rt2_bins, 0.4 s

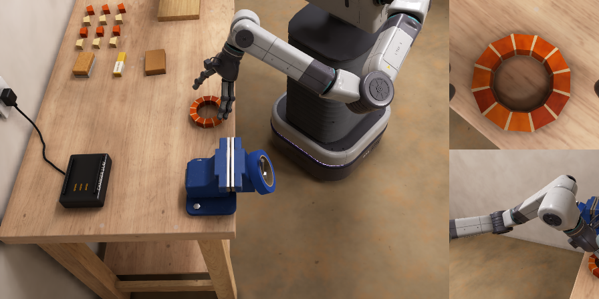R 460 -166 330, 23 97 -7, 96 -24 -12, 126, tips 0 -75 146, 12 74 147, -12 74 147. L 713 11 58, 58 -10 -81, -17 -98 0, 126, tips 0 72 146, 12 -71 147, -12 -71 147. Camera 1191 672 978, -34 -45 -82, -71 70 -8

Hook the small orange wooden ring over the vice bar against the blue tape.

0 128 128 128 128 128 128 0 128 128 128 128 128 128 128 128 128 134 128 104 127 128 126 36 128 120 131 128 134 130 128 135 130
